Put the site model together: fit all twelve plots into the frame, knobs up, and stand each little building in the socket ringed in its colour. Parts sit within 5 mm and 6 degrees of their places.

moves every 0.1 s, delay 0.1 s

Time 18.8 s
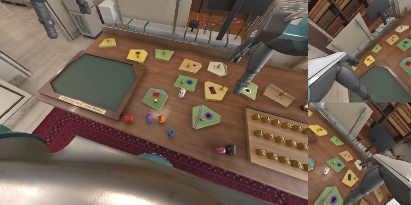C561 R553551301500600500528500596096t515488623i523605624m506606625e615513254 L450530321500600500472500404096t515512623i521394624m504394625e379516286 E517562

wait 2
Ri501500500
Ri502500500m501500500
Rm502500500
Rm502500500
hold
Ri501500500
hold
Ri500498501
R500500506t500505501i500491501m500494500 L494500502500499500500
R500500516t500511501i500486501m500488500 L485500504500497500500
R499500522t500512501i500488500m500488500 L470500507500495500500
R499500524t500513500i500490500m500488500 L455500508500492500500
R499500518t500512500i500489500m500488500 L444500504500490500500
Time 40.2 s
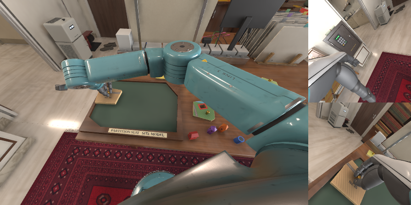C554 R442596332497600500499500600003t514536624i524553624m506557625e517543315 L379532170500600500588500452096t515512623i521394624m504394625e426544132 E478554

R500505500e500499500
R500505500
R499503500t500512496i499498500m499491496
R498502500
R498503500
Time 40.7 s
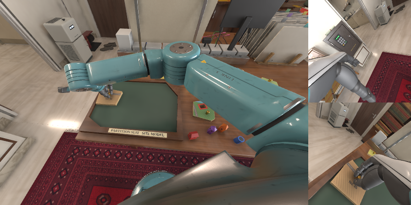C554 R441598332497600500499500600003t514536624i524552624m506557625e516543314 L379532170500600500588500452096t515512623i521394624m504394625e426544132 E478554

R498503500
hold
R500501500
hold
hold
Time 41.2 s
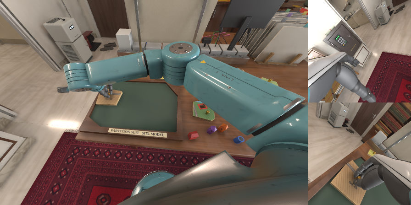C554 R441598332497600500499500600003t514536624i523552625m506556625e516543314 L379532170500600500588500452096t515512623i521394624m504394625e426544132 E478554

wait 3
R501497500
R501493500
R500489501
R500489500t501513496
R500493500
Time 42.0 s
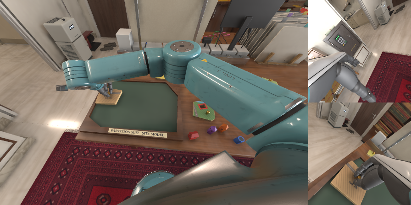C554 R441595332497600500499500600003t514536624i523552625m506556625e516542315 L379532170500600500588500452096t515512623i521394624m504394625e426544132 E478554

hold
hold
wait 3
R499500500
hold
hold
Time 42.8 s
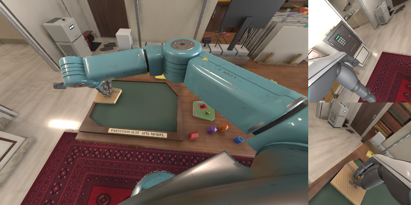C554 R441594332497600500499500600003t514536624i524553625m506556625e516541314 L379532170500600500588500452096t515512623i521394624m504394625e426544132 E478554

hold
R500501500499501500500
R500501500499502500500
R500501500498503501500
R501501500498504501500
R501502500499504500500
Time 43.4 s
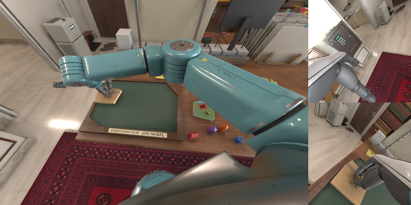C554 R441594332496600498502502600003t514536624i524553625m506556625e516542314 L379532170500600500588500452096t515512623i521394624m504394625e426544132 E478554

R500504499
R500505500
R500505500
R500505500
R499505500
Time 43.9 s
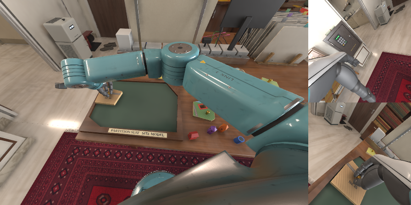C554 R441597332497600498505503600003t514536624i524553625m506556625e515543314 L379532170500600500588500452096t515512623i521394624m504394625e426544132 E478554

R499504500
R499503500
R499503500
R499502500
R499501500
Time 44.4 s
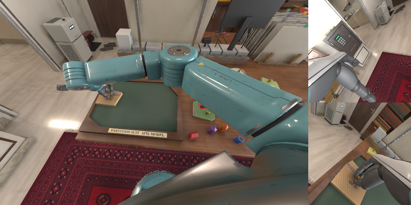C554 R441599332497600498505502600003t514536624i524553625m506556625e515544313 L379532170500600500588500452096t515512623i521394624m504394625e426544132 E478554

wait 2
Rt501509497i500498499m500494497
Rt500503499i500499500m500498499
Rt500499500i500501500m500501500
Rt500499500i500502500m500501500
Rt500498500i500502500m500502500
Rt500498500i500503500m500502500
Rt500495500i500508500m500506500
Rt500494500i501513500m500509500
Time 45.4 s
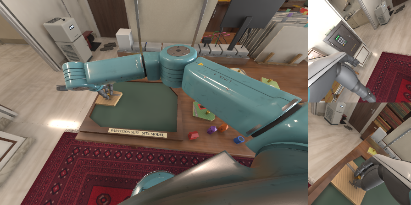C554 R441599332497600498505502600008t514533624i524555625m506559625e514544313 L379532170500600500588500452096t515512623i521394624m504394625e426544132 E478554

R500500500i500510500m501509500
Ri499507500m501507501
Rt501499500
Ri500499500
R500498500
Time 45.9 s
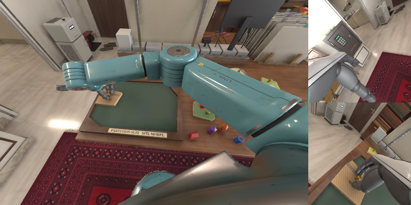C554 R441599332496600498505502600025t515528624i523568625m506568625e514544313 L379532170500600500588500452096t515512623i521394624m504394625e426544132 E478554

R500490500
R503480500500498500500m500498500
R519474502500493500500m500497500e523483515
R537474504500488500500m500497500
R551483505500484500500m500498500
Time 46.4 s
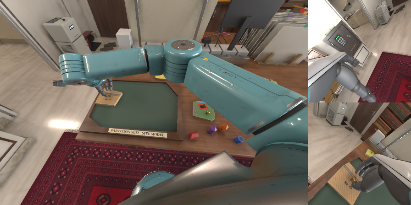C554 R444592332497600498501502600025t515528624i524566625m507568625e519540316 L379532170500600500588500452096t515512623i521394624m504394625e426544132 E478554

R558494505499481500500
R560499505499478499500e576497516
R559500504500477499500e577496508
R558500504500476499500e577498499
R557501504500475499500e577500490
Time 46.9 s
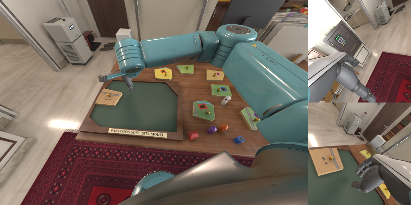C554 R473587335498600498466501594024t515528624i524566625m507566625e556537326 L379532170500600500588500452096t515512623i521394624m504394625e426544132 E478554

R556501505500474500500e574500482
R555501505500474500500
R554500505500474500500
R554499504500473499500
R554500504500473499500
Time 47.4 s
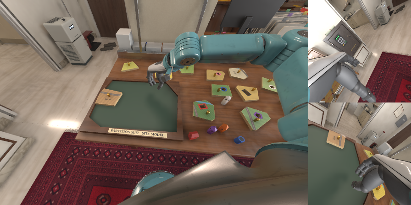C554 R503587338499600498426501568024t515528624i524566625m507566625e595537316 L379532170500600500588500452096t515512623i521394624m504394625e426544132 E478554

R553501505500473500500
R554501506500473500500
R555500505500474500500
R555500505500474500500
R555500505500474500500
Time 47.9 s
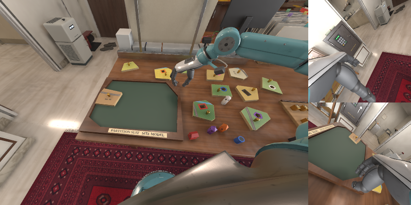C554 R532587341500600499403500525024t515528624i524566625m507566625e616538299 L379532170500600500588500452096t515512623i521394624m504394625e426544132 E478554

R555501505500474499500
R557501505500475499500
R559501505500476499500
R559502504500477499500
R557507504500480499500
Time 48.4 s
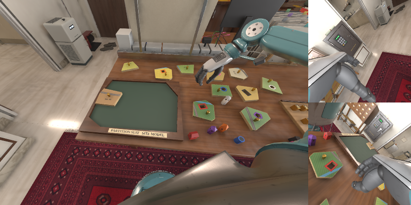C554 R562587344499600500402499480024t515528624i524566625m507566625e621537291 L379532170500600500588500452096t515512623i521394624m504394625e426544132 E478554

R553513504500483499500
R536518503499487499500
R518520502499492498500
R506514500499496498500
R502505500
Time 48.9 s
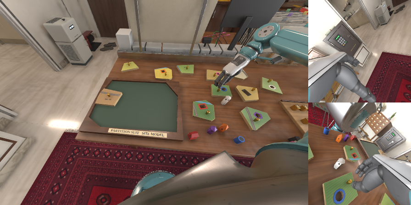C554 R584593346499600500411499455024t515528624i524566625m507566625e620539293 L379532170500600500588500452096t515512623i521394624m504394625e426544132 E478554

hold
hold
R500508499
R501515499500500499500
R502518499
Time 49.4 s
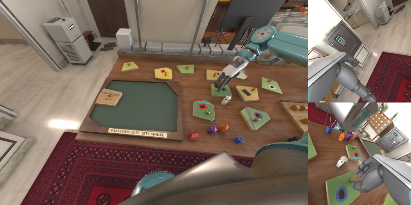C554 R585596346500600500411500453024t515528624i524566625m507566625e620539293 L379532170500600500588500452096t515512623i521394624m504394625e426544132 E478554

R502516500
R501510499
R500504500
hold
hold
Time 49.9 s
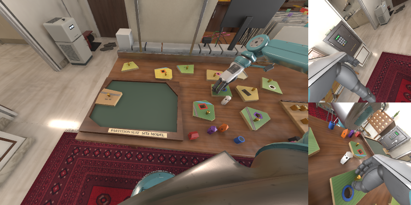C554 R585602346500600500412500453024t515527624i524566625m507566625e619540294 L379532170500600500588500452096t515512623i521394624m504394625e426544132 E478554

Rt500502500i500499500m500497500
Rt500504500i500496500m500495500
Rt500504500m500495500
Rt500504500i500496500m500495500
Rt500504500i500496500m500495500
Rt500504500i500496500m500495500
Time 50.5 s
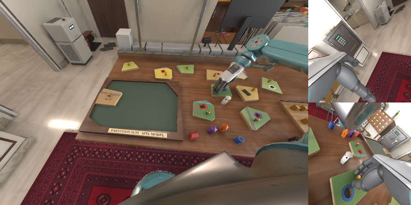C554 R585602346501600500412500453014t515531624i524562625m507559625e619540294 L379532170500600500588500452096t515512623i521394624m504394625e426544132 E478554

Rt500505500i500496500m500495500
Rt500505500i500496500m500500499
Rt499500500i500496501m500501500
Ri500496500
Rt500503499i500499499m500498499
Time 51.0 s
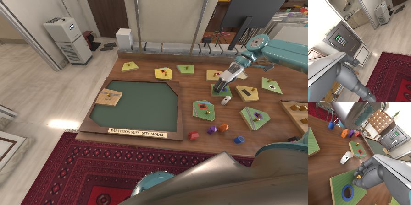C554 R585602346500600500412500453008t515534625i524556626m507558626e619540294 L379532170500600500588500452096t515512623i521394624m504394625e426544132 E478554

Rt501510497i499498498m499496498
Rt501515496i499496498m499494498
Rt501515495i498494498m499494497
R500499500t501513496
R500490500m500494497
R498479499
R489466493
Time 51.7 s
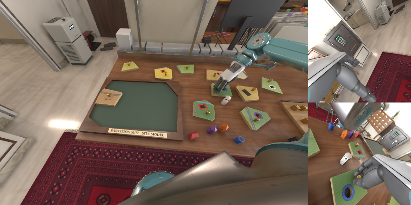C554 R585600346501600500411500453004t515537624i523556625m506556625e619540293 L379532170500600500588500452096t515512623i521394624m504394625e426544132 E478554

R476460486
R460470477
R448485469
R443495465
R441498464499499501500
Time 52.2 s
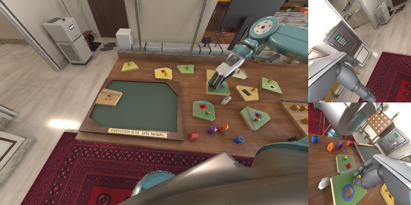C554 R567586334501600500412501453004t515537624i523556625m506556625e622537289 L379532170500600500588500452096t515512623i521394624m504394625e426544132 E478554

R441500464
R440500465
R440500465e487501521
R440500465e482502526
R441500465500499501500e474504532
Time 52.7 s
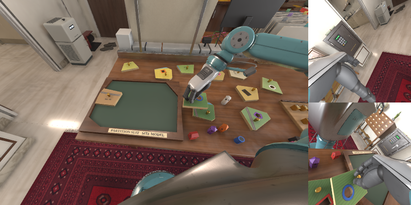C554 R536585315501600500412501453004t515537624i523556625m506556625e618538295 L379532170500600500588500452096t515512623i521394624m504394625e426544132 E478554

R441502464
R444507466
R450513470
R466517480
R482519490
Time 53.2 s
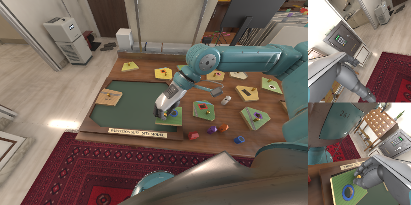C554 R508589297501600500412501452004t515537624i523556625m506556625e600542313 L379532170500600500588500452096t515512623i521394624m504394625e426544132 E478554

R493513496
R498505499
hold
hold
R501501500499500499500
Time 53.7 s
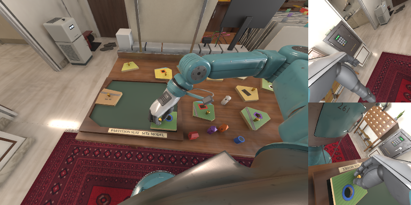C554 R505594296500600500412500452004t515537624i523556625m506556625e596545315 L379532170500600500588500452096t515512623i521394624m504394625e426544132 E478554

R502502500499500497500e497496502
R502503500499500497500
R501504501
R500506500
R500506500
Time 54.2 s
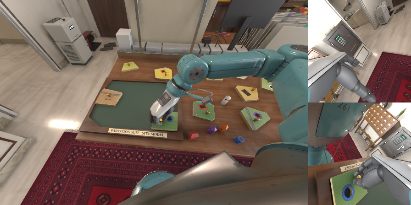C554 R506595296504600499412502452004t515537624i523556625m506556625e595544316 L379532170500600500588500452096t515512623i521394624m504394625e426544132 E478554

R500506500
R500505500
R500504500
R500503499
R501503499
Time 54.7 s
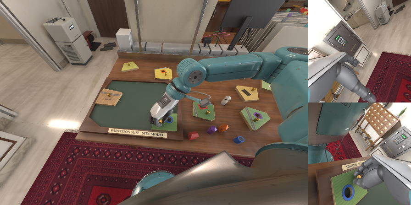C554 R506598296504600499412502452004t515537624i523556625m506556625e595546316 L379532170500600500588500452096t515512623i521394624m504394625e426544132 E478554

R501502498
R501501499
hold
Rt500512496i499493497m500495498
hold
hold
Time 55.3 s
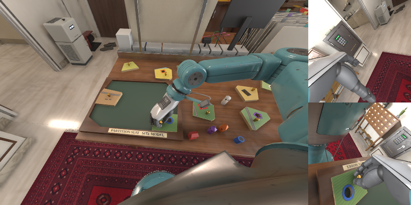C554 R506599295503600499412502452004t515537624i524556625m506556625e595546315 L379532170500600500588500452096t515512623i521394624m504394625e426544132 E478554

R500501500t500507498i499496499m500497499
Rt500501500i500499500m500499500
Rt500499500i500501500m500501500
Rt500499500i500502500m500502500
Rt500498500i499503500m500503500
Rt500498500i500503500m500503500
Rt500492500i500509500m500508500
Rt500491499i500510500m500509500
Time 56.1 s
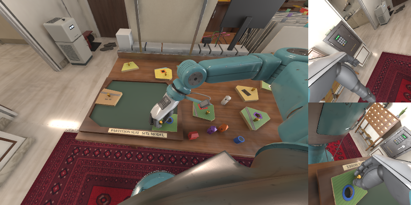C554 R506599296504600499412502452010t515534624i524559625m506559625e595546315 L379532170500600500588500452096t515512623i521394624m504394625e426544132 E478554

R500500500t500491500i500509501m500509501
Rt500496500i500506500m500506501
Rt500500501i500504500
Rt500502500i500502500
R500497500i500497500m501502501
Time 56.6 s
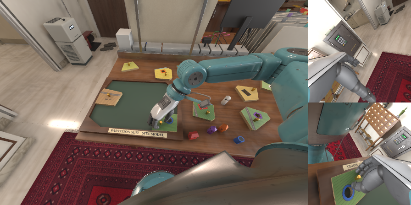C554 R506599296504600499412502452028t515526625i524570625m506568625e595546315 L379532170500600500588500452096t515512623i521394624m504394625e426544132 E478554

R500487500m501501501
R505478503500502500500i500497500m500498500
R519473513500507500500m500496499
R533476522500511500500
R544485529500514500500m500498500
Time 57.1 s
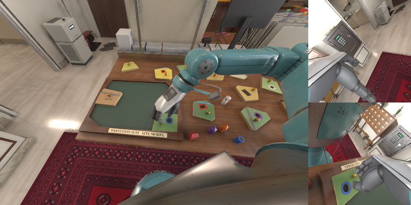C554 R511590299503600498409502458024t515527624i524566625m507567625e600543313 L379532170500600500588500452096t515512623i521394624m504394625e426544132 E478554

R549495532500517500500
R551500532500519500500
R551500531500520499500
R550500530500521499500
R549500529500522500500
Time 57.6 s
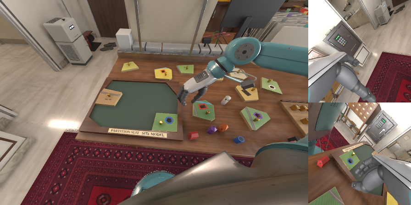C554 R537587316502600497401502490024t515528624i524566625m507566625e621538291 L379532170500600500588500452096t515512623i521394624m504394625e426544132 E478554

R549500527501523500500e516495464
R549500526501524499500
R548500525501524500500
R548501524500524500500
R548501523500525499500
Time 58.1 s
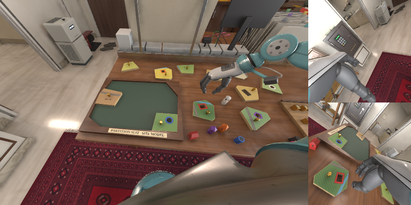C554 R563587330500600497406501533024t515528624i524566625m507566625e630534271 L379532170500600500588500452096t515512623i521394624m504394625e426544132 E478554

R547500523501526499500e504498480
R547500521501526499500e503498482
R548500521501526500500e502498486
R548500520501526500500e501498489
R548499519501526499500
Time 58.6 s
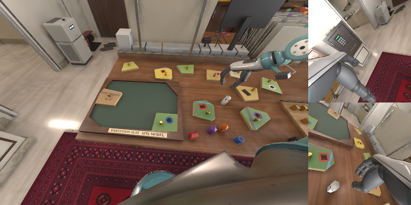C554 R589587343499600498432501573024t515528624i524566625m507566625e632533261 L379532170500600500588500452096t515512623i521394624m504394625e426544132 E478554

R549500518500526499500
R549500518500526499500
R549500517501526499500
R550500516501525499500
R551500516501525499500e500502506
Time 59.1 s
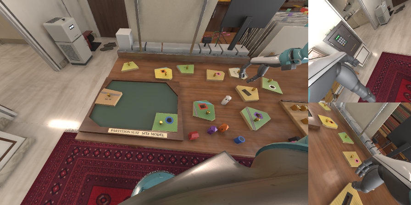C554 R615587352499600499474501597024t515528624i524566625m507566625e632530259 L379531170500600500588500452096t515512623i521394624m504394625e426544132 E478554

R551500516501524499500
R552500515501523499500
R554501514500523499500
R555500514500522499500
R555503512500520499500
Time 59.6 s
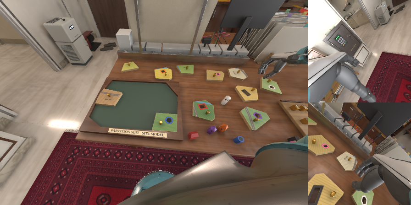C554 R644587361499600499518501598024t515528624i524566625m507566625e631532265 L379532170500600500588500452096t515512623i521394624m504394625e426545132 E478554

R552509511501518499500
R544515509501515498500
R527518506500510498500
R512517502500506499500
R503510501
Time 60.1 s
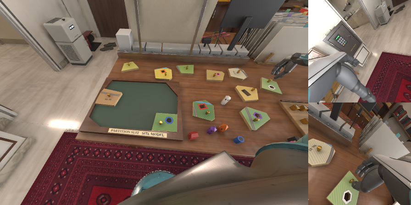C554 R665594365499600500543500590024t515528624i524566625m507566625e628535277 L379532170500600500588500452096t515512623i521394624m504394625e426545132 E478554

hold
hold
hold
hold
R500507500
R500515500
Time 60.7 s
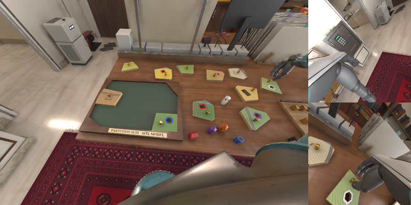C554 R666595365500600500544500590024t515528624i524566625m507566625e628535278 L379532170500600500588500452096t515512623i521394624m504394625e426545132 E478554

R499519500
R500517500
R500510500
hold
hold
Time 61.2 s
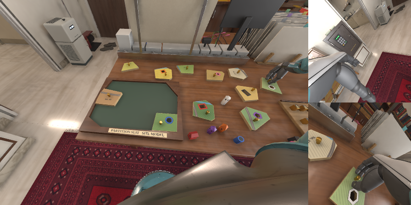C554 R666603365500600500544500590024t515528624i524566625m507566625e627537280 L379532170500600500588500452096t515512623i521394624m504394625e426545132 E478554

hold
Rt500502500i500498500m500497500
Rt500504500i500496500m500495500
Rm500495500
Rt500504500i500496500m500495500
Rt500504500i500496500m500495500
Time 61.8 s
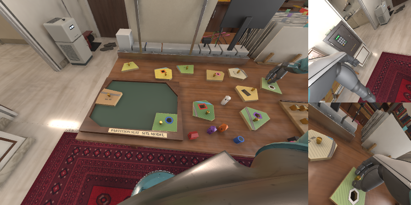C554 R665603365500600500544500590016t515531624i524563625m507561625e627537280 L379532170500600500588500452096t515512623i521394624m504394625e426545132 E478554

Rt500504500i500496500m500495500
Rt500504500i500496500m500495500
Rt500504500i500496500m500500499
R500501500t500499500i500495500m500501499
Ri500495500
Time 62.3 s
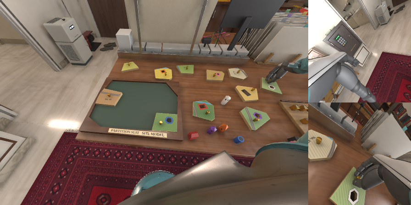C554 R665603365500600500544500590008t515534625i524556625m507557626e627537280 L379532170500600500588500452096t515512623i521394624m504394625e426545132 E478554

Ri500495500
Rt501506498i499499499m499498499
Rt501511497i499497498m499496498
Rt501513496i499496497m500495498
R500499500t501509498i499496498m500496499
